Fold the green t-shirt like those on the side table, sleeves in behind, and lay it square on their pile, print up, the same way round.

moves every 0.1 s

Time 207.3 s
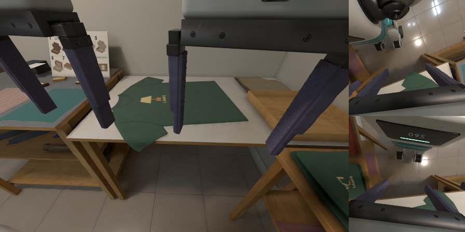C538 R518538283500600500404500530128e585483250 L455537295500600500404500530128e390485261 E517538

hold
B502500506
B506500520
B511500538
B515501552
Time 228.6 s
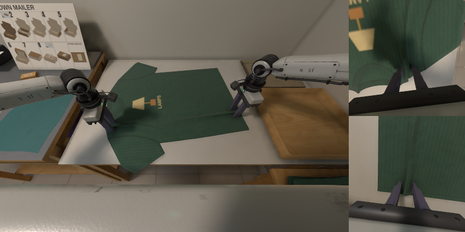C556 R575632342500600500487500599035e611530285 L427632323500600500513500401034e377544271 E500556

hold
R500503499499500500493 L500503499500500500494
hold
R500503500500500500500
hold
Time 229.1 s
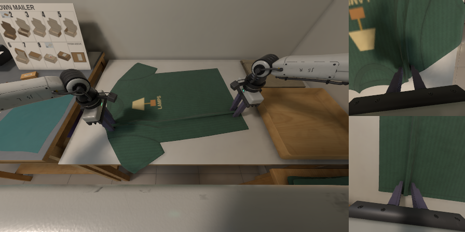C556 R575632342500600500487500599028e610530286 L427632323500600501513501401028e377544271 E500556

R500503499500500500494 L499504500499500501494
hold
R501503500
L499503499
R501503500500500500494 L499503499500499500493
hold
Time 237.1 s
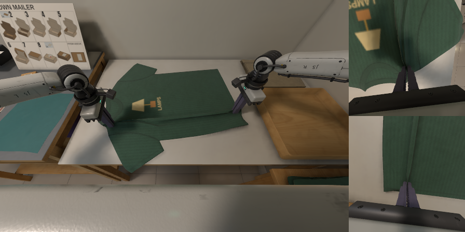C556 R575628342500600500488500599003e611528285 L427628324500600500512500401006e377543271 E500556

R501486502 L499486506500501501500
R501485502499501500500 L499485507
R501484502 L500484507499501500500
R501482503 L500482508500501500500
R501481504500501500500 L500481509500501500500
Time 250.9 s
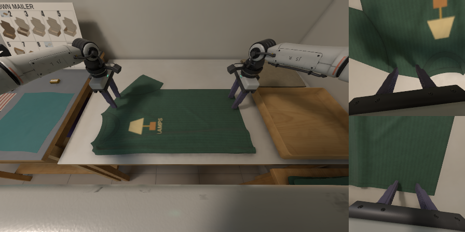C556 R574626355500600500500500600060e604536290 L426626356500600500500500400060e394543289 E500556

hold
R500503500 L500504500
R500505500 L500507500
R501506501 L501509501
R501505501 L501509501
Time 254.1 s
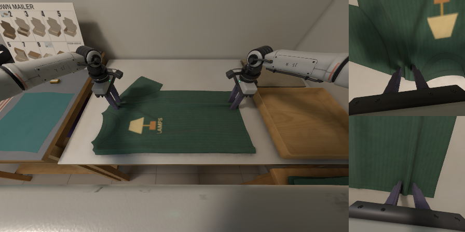C556 R575631354500600500500500600037e604538290 L426631354500600500500500400037e394546289 E500556

R500504496 L500504496
R500503496499500500495 L499504497499500500495
L499504497
R501504497500500499496 L499504497500500500496
R501503496 L499504496
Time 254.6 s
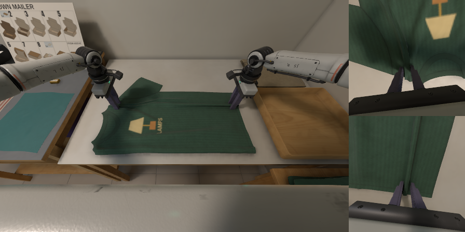C556 R575631353500600500500500600025e606538289 L426631353500600500500500400025e393546288 E500556

R501504496499500500496 L499504496499500500496
R501504497 L499504496
R500503497499500500495 L499505497500500501495
R500504496 L499505496
R501504496500500500495 L499505496499500500496
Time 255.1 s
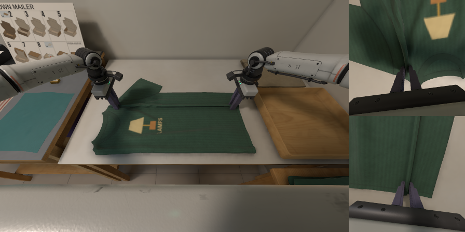C556 R575631351500600500501500600016e606538289 L426631352499600501500501400015e392546287 E500556

R501504496 L499505496
R501504497499500500497 L499504496499500500497
R501504496 L499505495
R500504496499500499497 L499505496499500500497
R500504496 L499504496
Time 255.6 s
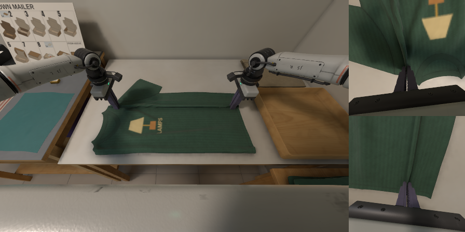C556 R575631350500600500501500600004e607537288 L426631351500600501499501400004e391546287 E500556

R501504496 L499504496
R501504496 L499505495
R501504496
L499504497499500501490
R500505498 L499505497
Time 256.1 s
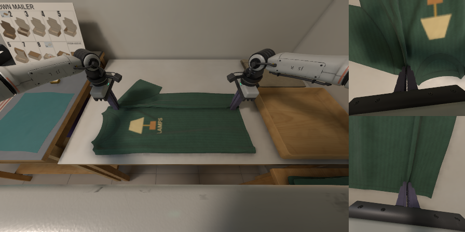C556 R575631349500600500501500600004e608537287 L426631350500600501500501400004e391545286 E500556

hold
hold
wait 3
R501500497 L499500497
R501496497 L499496496
R501491497 L500491497
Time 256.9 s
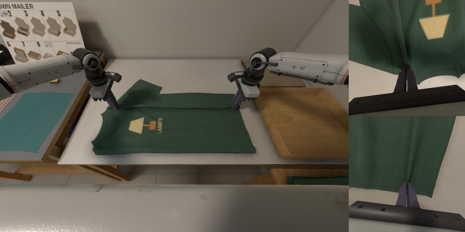C556 R575630348501600500500500600004e609536287 L426630349499600500500500400004e390545285 E500556

R500488497 L500487498
R500486497 L499486497
R500485497 L499485496
R500484495 L500484496
R501483495500500501500 L500483495499500500500
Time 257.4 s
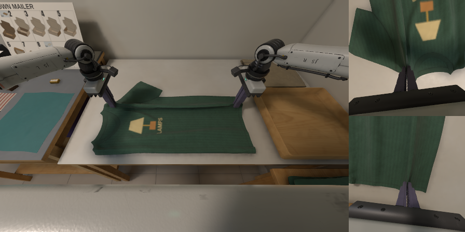C556 R575622346501600500500500600004e611533285 L426623347499600500500500400004e388542284 E500556

R501483495 L500482494
R500482494 L499481494
R500481493499500500500 L499481493
R500480492 L500481492
R500480491e506488493 L500480491
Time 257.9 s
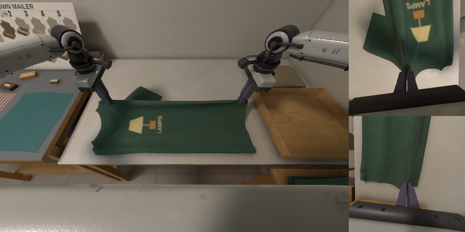C556 R575611342500600499500501600004e615529281 L426611343500600499500499400004e385538281 E500556

R501480490 L500480490
R500479489 L499479489
R500479488 L500480488
R500479487 L500479488
R500480487 L500479487
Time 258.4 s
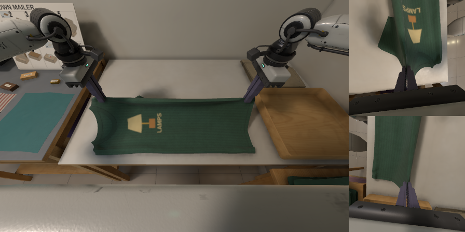C556 R575600336500600499501501600004e619524276 L426600337499600500500500400004e381534277 E500556

R500480487 L500480486
R500481485 L500481485
R500481484 L500481485
R500481484 L500481484
R500482483 L500482482
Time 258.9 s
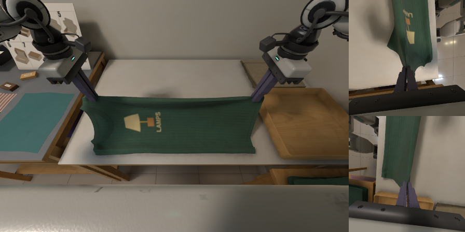C556 R575589327500600500500500600004e623521270 L426589328499600500500500400004e377530273 E500556

R501483481 L499482481
R500483481 L500483481
R500484481 L500484481
R500487480 L500487481
R500488481e506495488 L500489481e494494489
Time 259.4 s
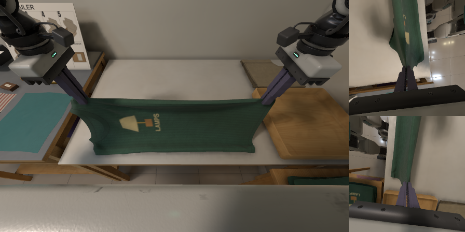C556 R575581317500600500500500600004e627519264 L426581318500600500500500400004e373528267 E500556

R500490481 L500490481
R500491481 L500491481
R500492482 L500492482
R500493482 L500493483
R500494483 L499494483
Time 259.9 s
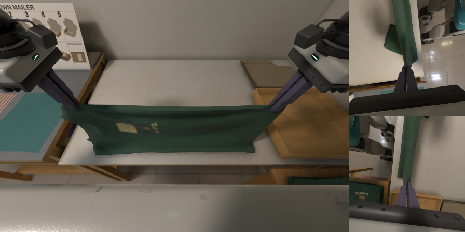C556 R575576307500600500500500600004e630519257 L426576307500600500500500400004e370526261 E500556

R500495484 L499494483
R500496484 L500495484
R500496485 L500496485
R501497487 L500497486
R501497488 L500498487
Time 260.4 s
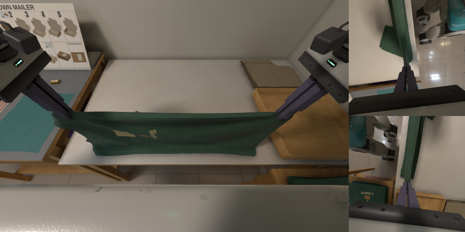C556 R575574299500600499501501600004e632520252 L426574299500600499500499400004e368526256 E500556

R500498488 L500498489
R500499490 L500498491
L500499495
R500500499
hold
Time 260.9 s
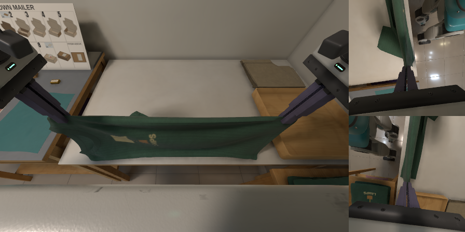C556 R575574295500600499501501600004e633521250 L425574296500600499500499400004e367527254 E500556

hold
hold
hold
hold
hold
